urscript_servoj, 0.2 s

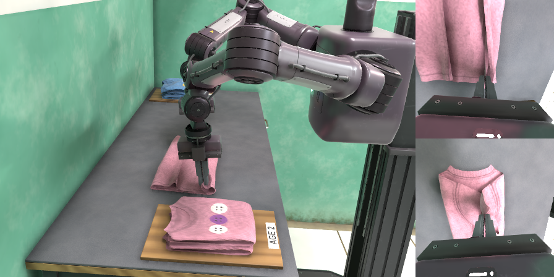R joints 115 31 -121 101 -71 24 69, 462 -147 849, -12 0 -99, -99 2 12, 3. L joints 108 29 -117 105 -70 17 73, 429 114 814, -12 0 -99, -99 3 12, 3. Torso joints 619. Base. Camera 374 1083 1317, 5 -93 -37, -100 -6 3
servoj([2.0116, 0.5363, -2.1170, 1.7697, -1.2360, 0.4155, 1.1957]) # right
rq_move(247) # right
servoj([1.8909, 0.4977, -2.0457, 1.8377, -1.2283, 0.3042, 1.2743]) # left
rq_move(249) # left
set_torso([0.619])
set_base([0.000, 0.000, 0.0000])

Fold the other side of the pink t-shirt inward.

servoj([1.9777, 0.5003, -2.1403, 1.6884, -1.2214, 0.4355, 1.1516]) # right
rq_move(255) # right
servoj([1.8791, 0.4796, -2.0508, 1.7927, -1.2335, 0.3367, 1.2466]) # left
rq_move(241) # left
set_base([0.000, 0.000, 0.0002])
